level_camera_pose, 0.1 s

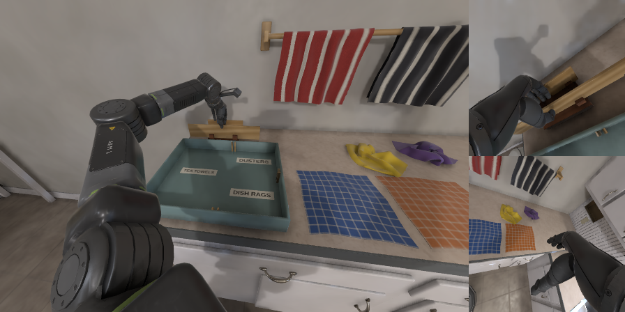R 464 -55 23, 0 100 0, 71 0 71, 96, tips 15 -12 123, 21 106 124, 4 106 125, -13 107 122, -28 104 102. L -66 327 699, 0 100 0, -13 0 -99, 27, tips 15 -28 123, 21 -69 125, 4 -71 125, -12 -71 122, -27 -73 110. Base. Head 45 35. Camera 434, -2 60 80, 100 3 0
R616486256500600500571500571096t500500500i500500500m500500500r500500500l500500500 L483582425500600500487500401027t500500500i500500500m500500500r500500500l500500500 B500500500 E500500

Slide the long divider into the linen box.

L484587425500600500487500401024i500502500m500501500r500502500l500501500
